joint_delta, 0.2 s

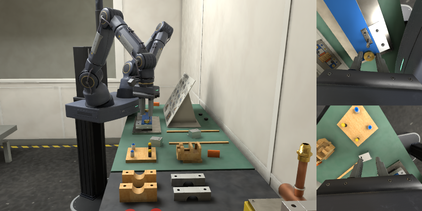R joints -23 34 -46 95 6 54 76, 475 -312 161, 0 0 -100, -100 9 0, 34. L joints -13 42 26 134 -62 38 4, 263 49 67, -1 0 -100, -100 1 1, 34. Torso joints 581. Base. Camera 1017 -1212 449, -46 86 -24, 88 47 0

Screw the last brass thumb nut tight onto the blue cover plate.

L444486442500536468748500 B500500500
